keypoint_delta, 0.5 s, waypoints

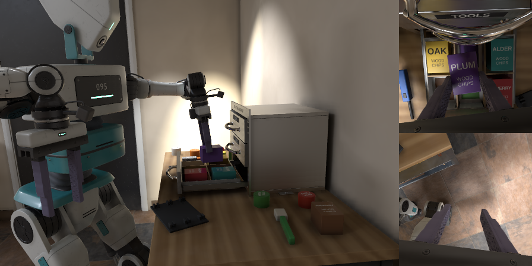R -300 258 578, 0 100 0, -45 0 -89, 63. L 20 279 1096, 13 99 0, 18 -2 -98, 55. Base. Camera 417, -1 20 98, 100 4 0

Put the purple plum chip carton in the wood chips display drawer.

R500500500 L504516486492502505510499498
